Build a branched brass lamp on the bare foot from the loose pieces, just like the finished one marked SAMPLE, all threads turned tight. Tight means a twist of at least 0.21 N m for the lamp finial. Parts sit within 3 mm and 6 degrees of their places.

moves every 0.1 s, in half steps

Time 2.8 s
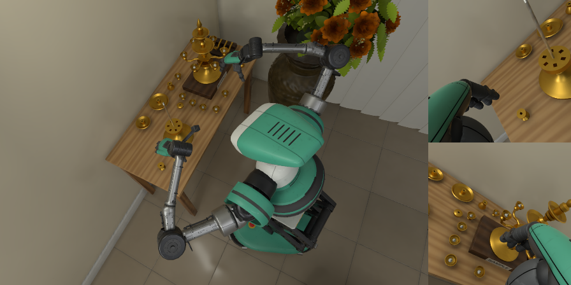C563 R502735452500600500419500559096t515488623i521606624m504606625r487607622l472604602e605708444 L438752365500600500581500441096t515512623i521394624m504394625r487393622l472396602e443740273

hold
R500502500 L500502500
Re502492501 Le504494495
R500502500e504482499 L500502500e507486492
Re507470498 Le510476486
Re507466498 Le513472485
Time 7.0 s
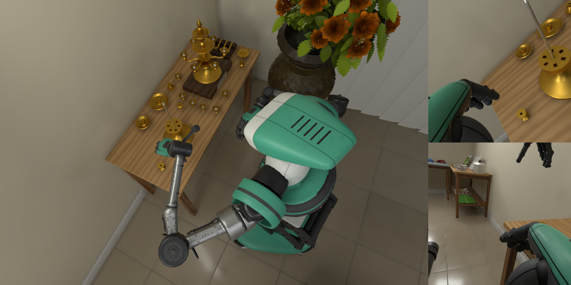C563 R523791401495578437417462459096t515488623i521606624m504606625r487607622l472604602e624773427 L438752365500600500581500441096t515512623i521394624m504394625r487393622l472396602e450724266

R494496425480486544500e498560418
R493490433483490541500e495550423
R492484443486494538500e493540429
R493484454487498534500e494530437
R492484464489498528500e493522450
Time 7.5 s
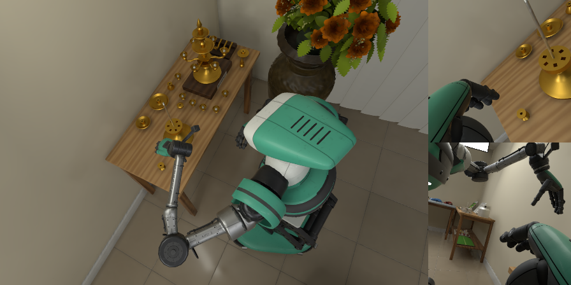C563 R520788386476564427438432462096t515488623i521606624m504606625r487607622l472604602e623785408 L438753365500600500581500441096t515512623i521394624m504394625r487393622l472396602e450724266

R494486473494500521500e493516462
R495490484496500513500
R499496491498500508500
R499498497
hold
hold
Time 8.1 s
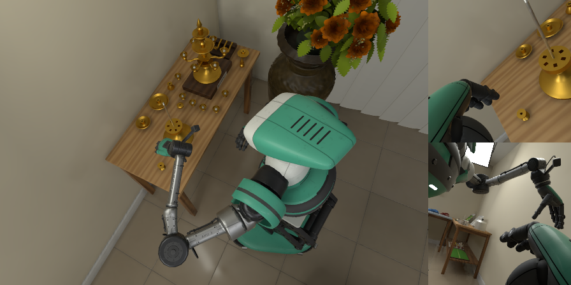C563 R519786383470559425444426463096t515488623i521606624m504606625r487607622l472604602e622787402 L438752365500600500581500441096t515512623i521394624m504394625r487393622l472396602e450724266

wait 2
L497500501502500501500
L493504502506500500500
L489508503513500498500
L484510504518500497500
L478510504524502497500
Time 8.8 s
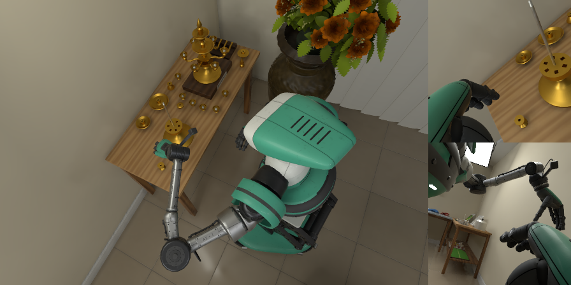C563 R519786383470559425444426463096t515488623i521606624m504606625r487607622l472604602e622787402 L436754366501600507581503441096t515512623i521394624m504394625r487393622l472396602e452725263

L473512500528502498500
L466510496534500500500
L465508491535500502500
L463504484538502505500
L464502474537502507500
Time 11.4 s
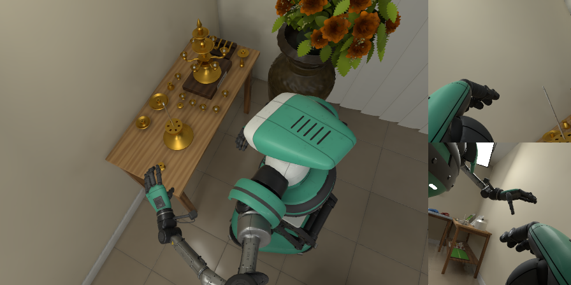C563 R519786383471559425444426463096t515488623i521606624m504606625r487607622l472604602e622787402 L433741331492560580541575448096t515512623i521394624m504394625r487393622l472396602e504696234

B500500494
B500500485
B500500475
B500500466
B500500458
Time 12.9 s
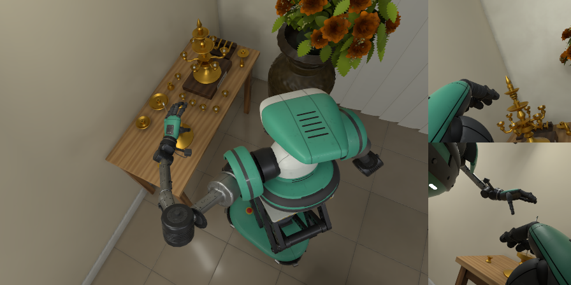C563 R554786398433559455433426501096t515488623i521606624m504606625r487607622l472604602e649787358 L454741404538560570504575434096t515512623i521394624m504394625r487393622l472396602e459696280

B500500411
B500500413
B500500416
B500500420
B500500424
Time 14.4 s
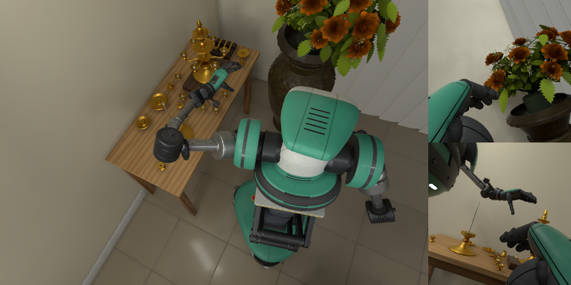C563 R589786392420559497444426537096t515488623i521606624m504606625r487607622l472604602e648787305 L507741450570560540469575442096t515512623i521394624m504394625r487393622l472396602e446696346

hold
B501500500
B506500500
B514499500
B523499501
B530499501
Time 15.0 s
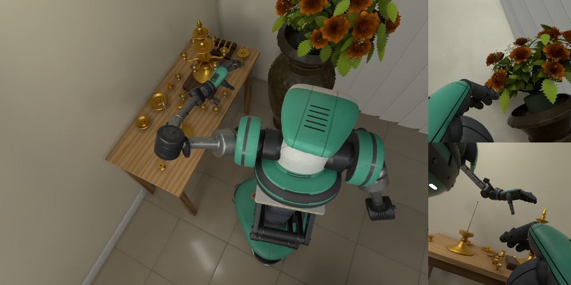C563 R589786394420559497444426536096t515488623i521606624m504606625r487607622l472604602e649787310 L508740453570560540469575442096t515512623i521394624m504394625r487393622l472396602e447696350

B536499501
B541498501
B545498501
B547498501
B548498501
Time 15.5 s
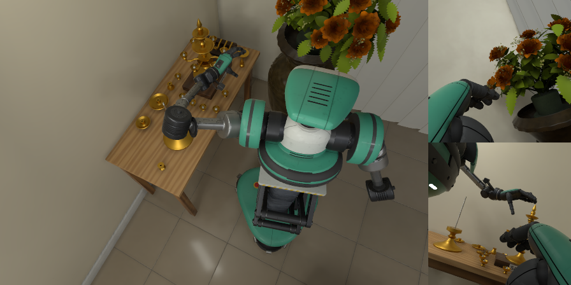C563 R594786414420559497444426536096t515488623i521606624m504606625r487607622l472604602e655787330 L513740472569560540469575442096t515512623i521394624m504394625r487393622l472396602e452696370

B547498501
B544499501
B539499501
B534499501
B528498501
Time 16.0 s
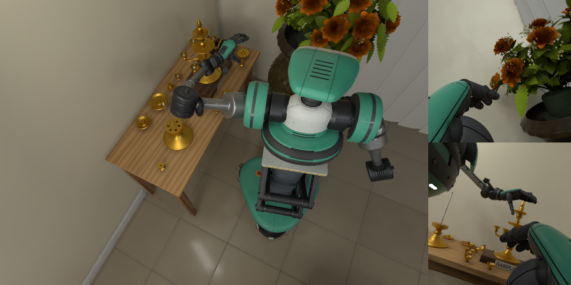C563 R600786436420559496444426536096t515488623i521606624m504606625r487607622l472604602e660787351 L518741494569560540469575441096t515512623i521394624m504394625r487393622l472396602e458696390

B520499501
B511499500
hold
hold
hold
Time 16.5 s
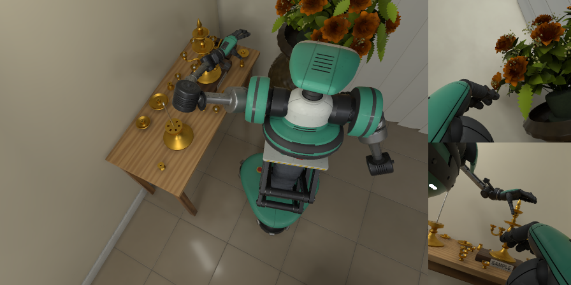C563 R601786443420559496444426536096t515488623i521606624m504606625r487607622l472604602e661787357 L519741500569560540469575442096t515512623i521394624m504394625r487393622l472396602e459696395

hold
hold
hold
Li501500500r500507501l500501501
Li502500500m501500500r500533498l502518507
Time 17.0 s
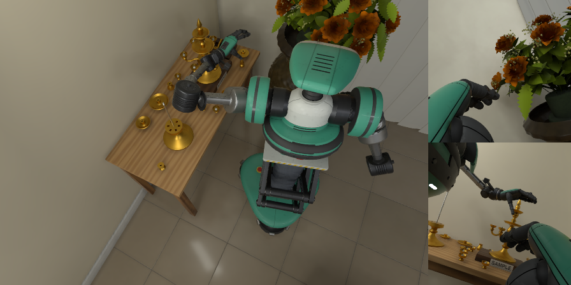C563 R601786442420559496444426536096t515488623i521606624m504606625r487607622l472604602e661787356 L519741500569560540469575442096t515512623i521394624m504394625r487393622l472396602e459696395

Lm502500500r502562474l505549500
Li502500500r502556453l507563474
Lr503533451l505546452
Lr502508471l503518460
Ll500501480
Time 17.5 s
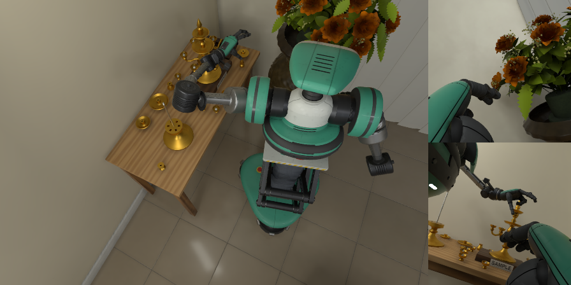C563 R601786442420559496444426536096t515488623i521606624m504606625r487607622l472604602e661787356 L519741500569560540469575442096t515512623i524395624m506394625r490460575l479463572e459696395

Ll501500496
L500502506497496503500t500495501i500508501m500505500r500499496l501499497
L500506521490490512500t500490501i500514501m500511500
L502508540485482521500t500489501i500514501m500512500l500499498
L509504566482470526500t500487500i500511500m500512500
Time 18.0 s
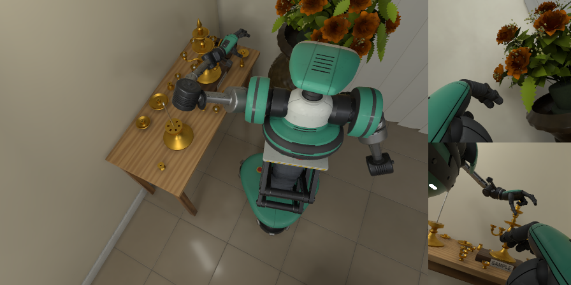C563 R601786442420559496444426536096t515488623i521606624m504606625r487607622l472604602e661787356 L519742504562567541468569435083t515503624i524407626m506403625r490460567l479461560e460694397

L518498583480460525500t500488500i500511500m500512500
L527496594476454522500t500487500i500511500m500512500
L527498594476454518500t500486500i500511500m500512500
L522500591480458511500t500488500i500512500m500512500
L517500587484462505500t500490500i500512500m500512500
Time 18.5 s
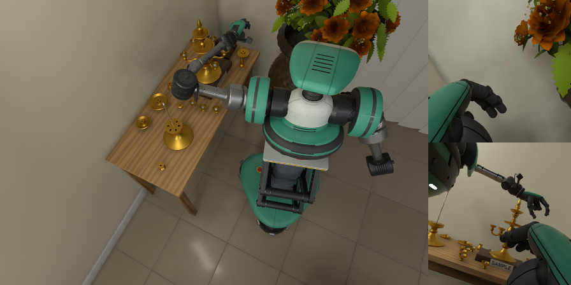C563 R601786442420559496444426536096t515488623i521606624m504606625r487607622l472604602e661787356 L524743526534584542483549415047t515484624i524424626m506421625r490460566l479461560e454704417

L507500580487466502500t500491500i500506500m500512500
L495506570489470501500t500491500i500506500m500505500e514680609
L491510564490472497500t500497500m500505500e536662595
L496512561490474497500t500497500e551620587
L490522574489470496500t500497499i500503499m500503499r500500499
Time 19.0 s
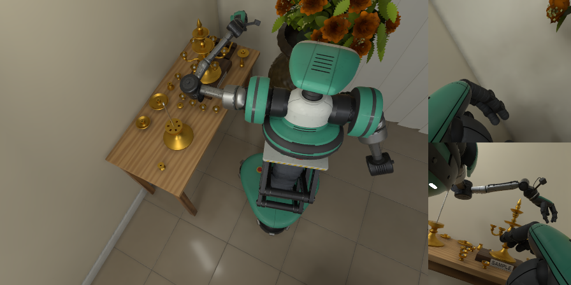C563 R601786442420559496443426536096t515488623i521606624m504606625r487607622l472604602e661787356 L523745544525588540506540408027t515475624i524434626m506433625r490460566l479461560e458741442

L481536588487462496500t500499500i500500499m500501500
L470556591487454496500t500497499i500501499m500502499
L460570582487452494500t501492498i499504499m500504499r500500498l500500498
L454584567489452495500t501486497i499507499m500507498r500500497l501500497
L453590557491452495500t501488497i499506499
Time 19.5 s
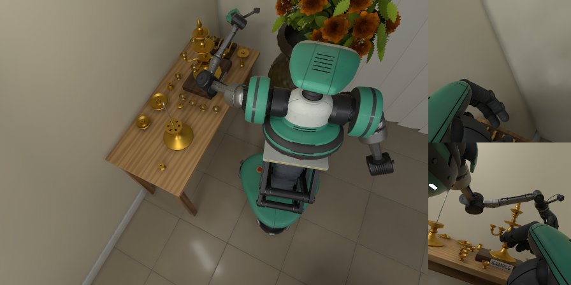C563 R601786442420559496444426536096t515488623i521606624m504606625r487607622l472604602e661787356 L515759564516592536541527413013t516466622i523438624m506438624r490460564l479461558e473753458

L458598548491452495500t499506502i501496501m500496501r500500502l500500502
L462604543494450494500r500500502l500500502
L469608541494448494500e554526529
L472608537494448494500r500500501l500500501
L475602532494450494500
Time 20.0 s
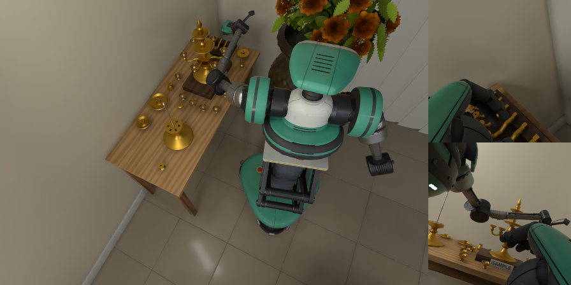C563 R601786442420559496444426536096t515488623i521606624m504606625r487607622l472604602e661787356 L506782574507594534572519433022t515471624i524435625m506434625r490460565l479461559e486760465

L480594525494454494500
L484578518494464494500
L487562515494474494500
L491538508495484496500
hold
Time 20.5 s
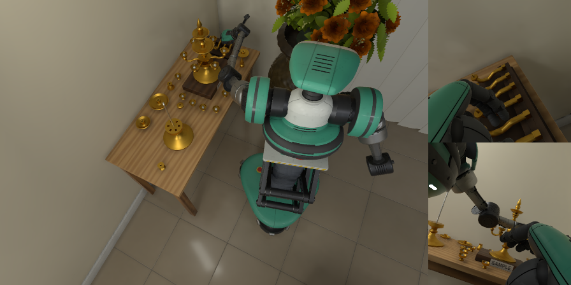C563 R601786442420559496444426536096t515488623i521606624m504606625r487607622l472604602e661787356 L501803580503596529591510459023t515472624i524435625m506434625r490460566l479461560e500762472

hold
L500498500
hold
L500506500
L504524499
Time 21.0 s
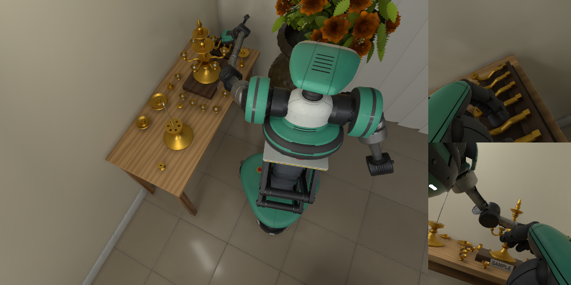C563 R601786442420559496444426536096t515488623i521606624m504606625r487607622l472604602e661787356 L501804580502596529591510460023t515472624i524435625m506434625r490460566l479461560e500762472

L506542500
L506550500
L502546501
L500540500
L498528499
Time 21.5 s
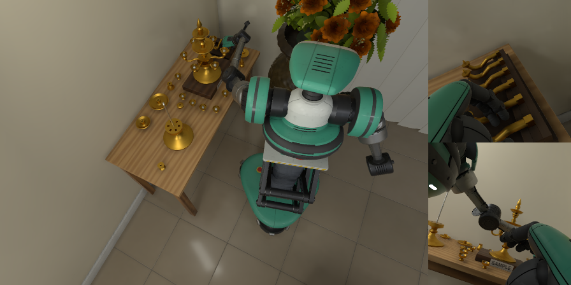C563 R601786442420559496444426536096t515488623i521606624m504606625r487607622l472604602e661787356 L502815580502596529591510459023t515472624i524435625m506434625r490460566l479461560e504764472

hold
hold
L500502500t500497500i500501500m500501500
Lt500494500i500504500m500504500
hold
Lt500495500i500504500m500504500
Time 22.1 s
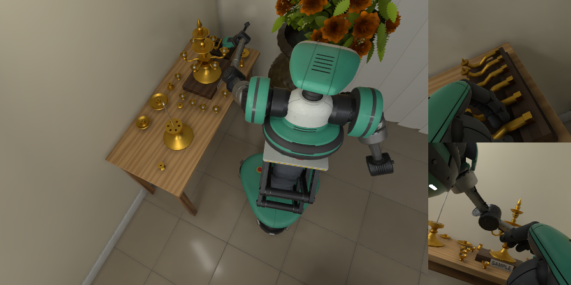C563 R601786442420559496444426536096t515488623i521606624m504606625r487607622l472604602e661787356 L502816580502596529591510460017t515469624i524437625m506436625r490460566l479461560e504764472

Lt500495500i500504500m500504500
Lt500501500i500504500m500504500
Li500505500m500504500
Lt500501499i500505500m500504500
Li500505500m500504500
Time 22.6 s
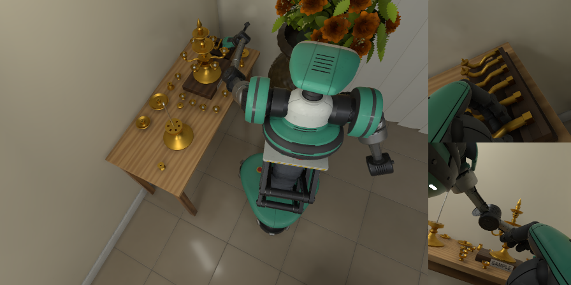C563 R601786442420559496444426536096t515488623i521606624m504606625r487607622l472604602e661787356 L502816580502596529591510459010t515468625i524443626m506442625r490460566l479461560e504764472

Li499500500m500502500
Lt501492499i499503499m500502499r500500499l500500499
Lt501485496i498506497m500505497r500500497l500500498
Lt502479493i498510496m500508496l501500497
L500496500m500508496r500500497
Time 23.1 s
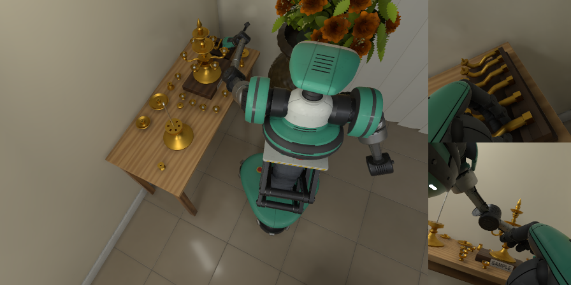C563 R601786442420559496444426536096t515488623i521606624m504606625r487607622l472604602e661787356 L502816580502596529591510459006t515465624i524444625m506444625r490460564l479461558e504764472

L500490500i498510496m499509496r500500497l501499497
L500484500
L500478500r500500497l500500498
L500472500503502499500r500500497l500500498
L501466498
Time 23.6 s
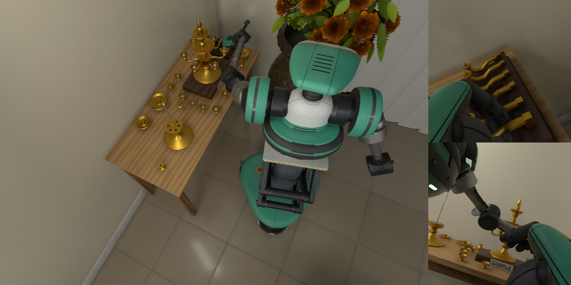C563 R601786442420559496444426536096t515488623i521606624m504606625r487607622l472604602e661787356 L502811580503595530591510459006t515465624i524445625m506444625r491460559l479460554e503764471

L504458493501506496500t502481493r499499497l500499498e471494491
L509448486502512492500
L516432476505518489500
L525422466506524487500r500499499l500499499
L536414452509532486500
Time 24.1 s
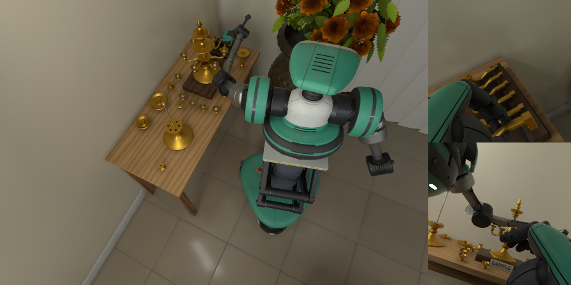C563 R601786442420559496444426536096t515488623i521606624m504606625r487607622l472604602e661787356 L506796574514594532585505447006t515465624i524445625m506444625r490459557l478459552e492764466

L543414442510538486500
L546416433513540485500r500498499l500499499e422492447
L548418427515540486500e425484443
L543422421515542484500e425476439
L538426418515542484500e425468433
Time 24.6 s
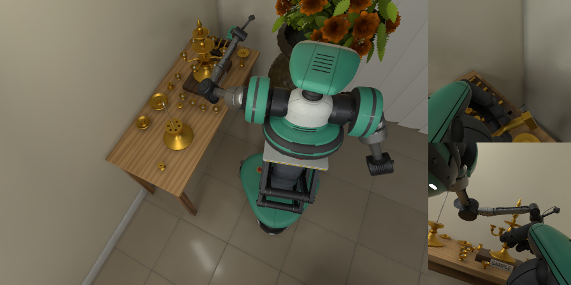C563 R601786442420559496444426536096t515488623i521606624m504606625r487607622l472604602e661787356 L518776556537586535563505422006t515465624i524445625m506444625r490457556l478458551e473762453

L525434412513542485500
L514440408513540485500e414424413
L505452416510534488500e424412414
L503466428507528490500e453450427
L500476439504524493500e485516439
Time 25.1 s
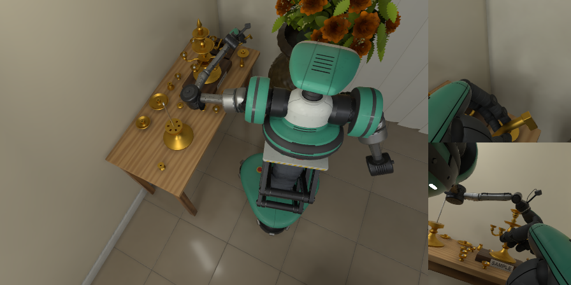C563 R601786442420559496444426536096t515488623i521606624m504606625r487607622l472604602e661787356 L521764536554579530539508408006t515465624i524445625m506444625r490457556l478458551e456747433

L491484443504520493500
L477480432506522494500
L461482410506526495500
L445484399505526497500
L436488396504524499500
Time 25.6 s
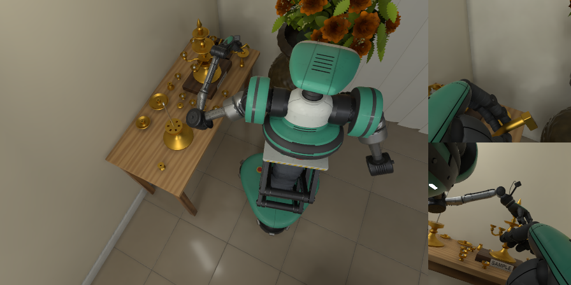C563 R601786442420559496444426536096t515488623i521606624m504606625r487607622l472604602e661787356 L514760515562575522520512403006t515465624i524445625m506444625r490457556l478458551e460766413

L430494403503520503500
L422496407502518507500
L416498413500514508500
L410498418499512510500
L406496425498508512500
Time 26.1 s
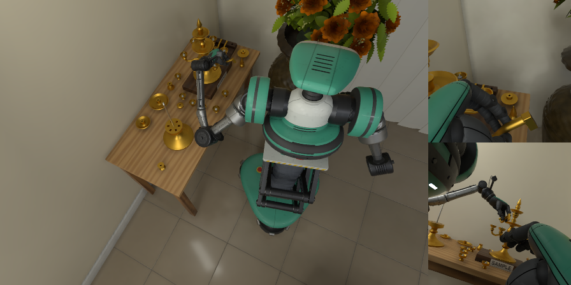C563 R601786442420559496444426536096t515488623i521606624m504606625r487607622l472604602e661787356 L494759493559579516507514401006t515465624i524445625m506444625r490457556l478458551e470776395

L402496430500506515500t501481493i498509497e509498463
L399496433499504518500
L396496436496502520500e494482471
L394494442494498521500e487472473
L394494444494496521500e486470477
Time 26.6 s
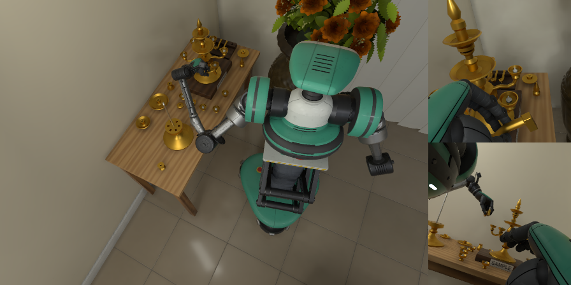C563 R601786442420559496444426536096t515488623i521606624m504606625r487607622l472604602e661787356 L471759478547587514504513401006t514465624i524445625m506444625r490457556l478458551e470773387

L393494446494496521500
L393494448493494523500
L392494450491492522500
L393496448489490522500
L393498448487488521500
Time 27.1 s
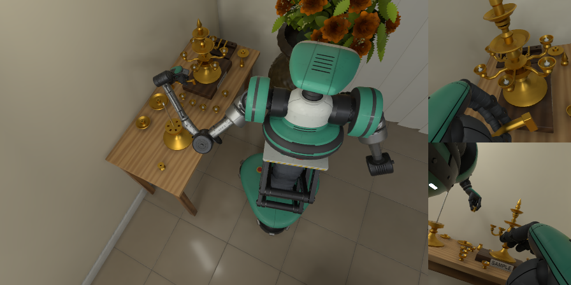C563 R601786442420559496444426536096t515488623i521606624m504606625r487607622l472604602e661787356 L445758465530595510507508401006t514465624i524445625m506444625r490457556l478458551e467767384

L393502446488488519500
L397506441490490518500
L401514436491492516500
L407526427493498515500t502481493m500510495e498480479
L417538422496504511500
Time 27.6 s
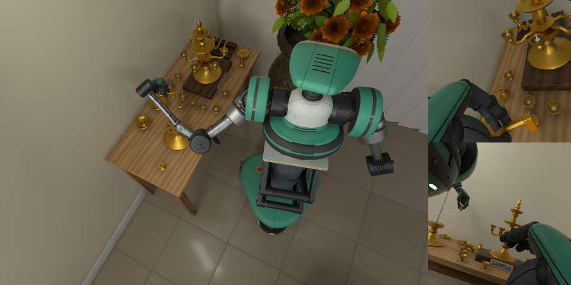C563 R601786442420559496444426536096t515488623i521606624m504606625r487607622l472604602e661787356 L417762448515599503513501401006t514465624i524445625m506444625r490457556l478458551e465761382

L430550415502512507500
L445560414505516504500
L460568421508516502500
L473572431509514499500e519510481
L487566448509510499500e517508480
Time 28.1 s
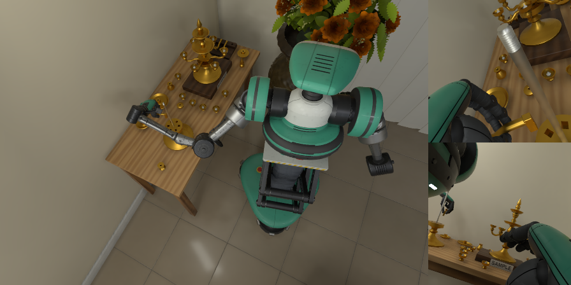C563 R601786442420559496444426536096t515488623i521606624m504606625r487607622l472604602e661787356 L407776430514599507501507400006t514465624i524445625m506444625r490457556l478458551e468763377

L495556461508506496500
L499534477505502497500
L501514490
hold
hold
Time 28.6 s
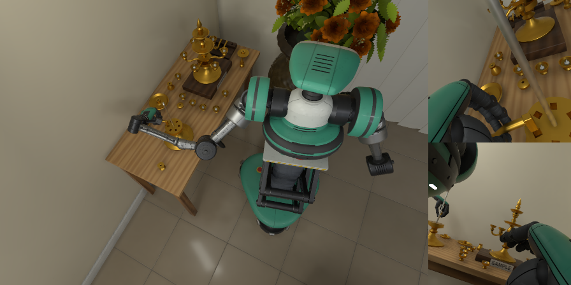C563 R601786442420559496444426536096t515488623i521606624m504606625r487607622l472604602e661787356 L406784425516598510499510401006t514465624i524445625m506444625r490457556l478458551e470764375

L500498500
hold
L499502497501496503500
L500504494503492505500
L502506492505488506500
L502506492505490506500
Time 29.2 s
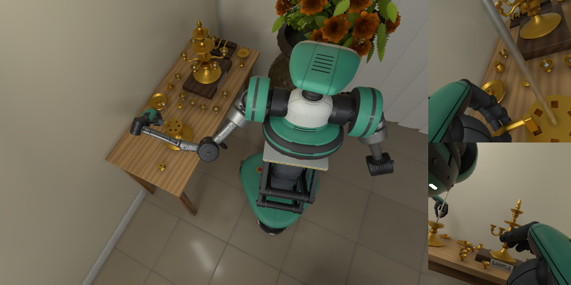C563 R601786442420559496444426536096t515488623i521606624m504606625r487607622l472604602e661787356 L406785424513598512503512401006t514465624i524445625m506444625r490457556l478458551e473766374

L502508494505492506500
L499508496503494503500t503481493i498508497m499511494
L501510498
L501508498
L502508501
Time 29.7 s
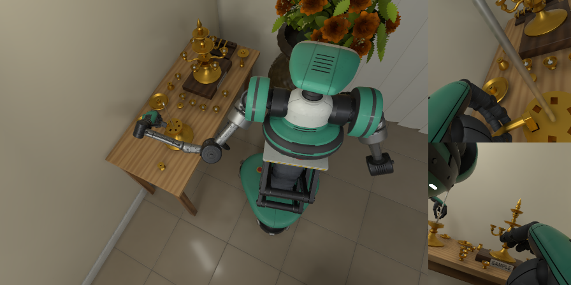C563 R601786442420559496444426536096t515488623i521606624m504606625r487607622l472604602e661787356 L406788423510598515507514401006t515465624i524445625m506444625r490457556l478458551e476769373

L502508501
hold
hold
hold
L500490500
L500482500
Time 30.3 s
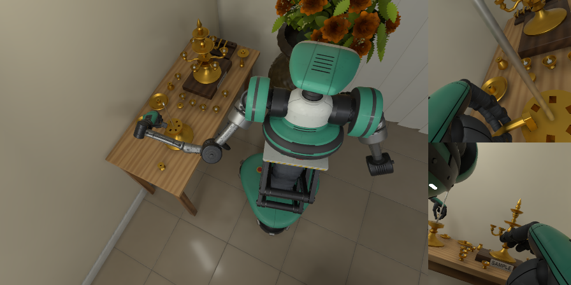C563 R601786442420559496444426536096t515488623i521606624m504606625r487607622l472604602e661787356 L407789423510598515507514401006t515465624i524445625m506444625r490457556l478458551e476770373

L500484500
hold
hold
hold
L499498502500504500500
L499498502499506497500
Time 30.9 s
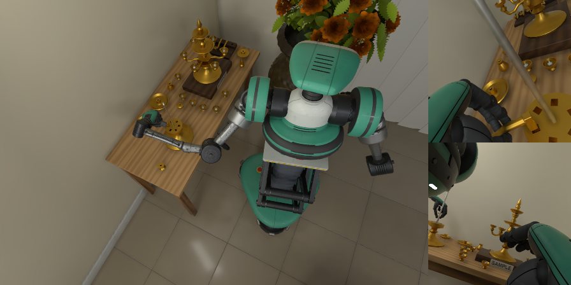C563 R601786442420559496444426536096t515488623i521606624m504606625r487607622l472604602e661787356 L406787424510598515506514401006t515465624i524445625m506444625r490457556l478458551e475769373

L497500501499506497500
L498504499499504497500
L500508500
L502508501
L502508501
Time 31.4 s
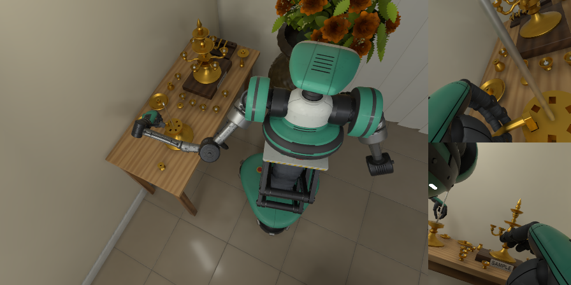C563 R601786442420559496444426536096t515488623i521606624m504606625r487607622l472604602e661787356 L406788424513598514503513401006t515465624i524445625m506444625r490457556l478458551e474768374

L500508500
hold
hold
hold
L500502500
L500504500
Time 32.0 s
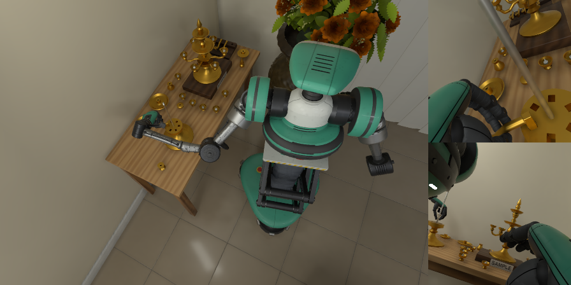C563 R601786442420559496444426536096t515488623i521606624m504606625r487607622l472604602e661787356 L406790424512598514503513401006t515465624i524445625m506444625r490457556l478458551e474768374

L500504500
hold
Li499507497m499510495
hold
hold
L500504500
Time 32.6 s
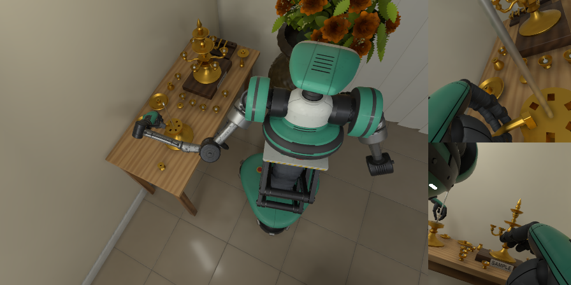C563 R601786442420559496444426536096t515488623i521606624m504606625r487607622l472604602e661787356 L406790424512598514503513401006t515465624i524445625m506444625r490457556l478458551e474769374

L500508500
L500512500
L500512500
L499512497
L499512497
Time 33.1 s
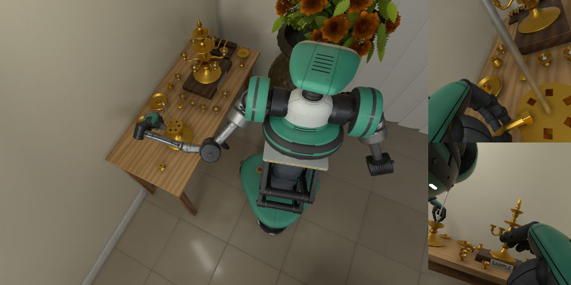C563 R601786442420559496444426536096t515488623i521606624m504606625r487607622l472604602e661787356 L406794423513598514503513401006t515465624i524445625m506444625r490457556l478458551e475769374

hold
hold
hold
L500500500t500486495i499505498m500508496
Lt500495499i500502500m500503499
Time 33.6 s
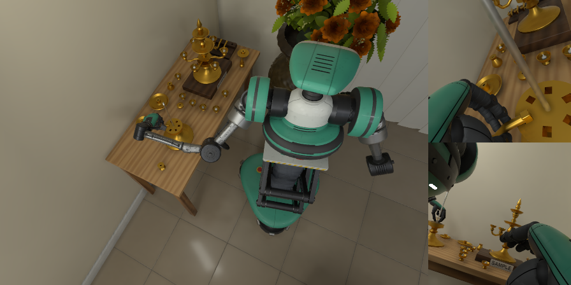C563 R601786442420559496444426536096t515488623i521606624m504606625r487607622l472604602e661787356 L406794423512598514503514401006t515465624i524445625m506444625r490457556l478458551e475770374

Lt500501500i500499500m500499500
Lt500501500i500499500
Lt500502500i500498500m500498500
L502498501t500502500i500497500m500498500
L500496500t500506500i500493500m500494500r500501501l500501501
